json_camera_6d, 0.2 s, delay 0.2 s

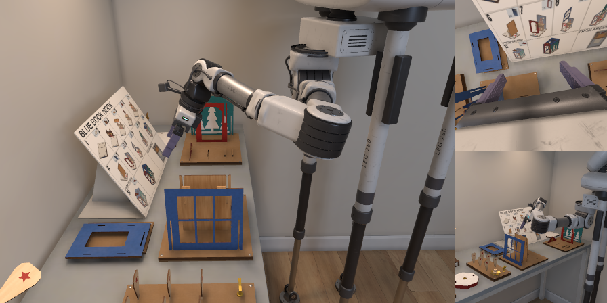R -164 -25 965, -50 78 37, -5 -45 89, 110. Base. Camera 588, 0 -89 -45
{"arm": {"position": [-0.164, -0.025, 0.965], "rotation": [-0.865, -0.427, -0.263, -0.048, -0.452, 0.891], "gripper": 0.110}, "base": [0.000, 0.000, 0.000]}

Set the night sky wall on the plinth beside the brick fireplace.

{"arm": {"position": [-0.154, -0.021, 0.953], "rotation": [-0.867, -0.424, -0.263, -0.048, -0.454, 0.890], "gripper": 0.070}, "base": [0.000, 0.000, 0.000]}
